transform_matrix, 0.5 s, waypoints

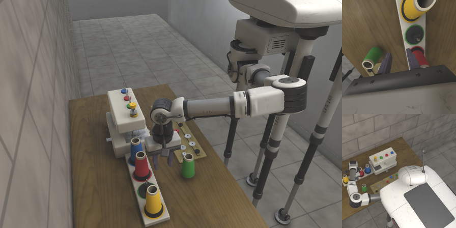R 664 212 122, 1 1 -100, 100 -1 1, 40. Base. Camera 846 795 775, -28 -76 -58, -94 34 0
matrix: 0.010 1.000 0.013 0.664 1.000 -0.010 0.005 0.212 0.006 0.013 -1.000 0.122; gripper: 0.040
base: 0.000 0.000 0.000

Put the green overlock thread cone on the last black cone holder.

matrix: 0.009 1.000 0.007 0.555 1.000 -0.009 0.002 0.190 0.002 0.007 -1.000 0.132; gripper: 0.063
